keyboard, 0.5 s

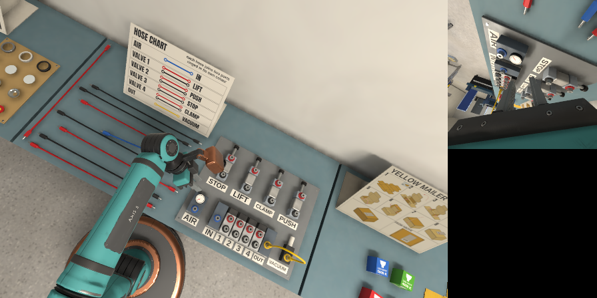R 46 829 135, 54 78 -32, 0 38 92, 30. Base. Camera 961, 16 94 31, 99 -17 0

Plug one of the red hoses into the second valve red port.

> a82 f47 s4 i16 e21 l10 z2
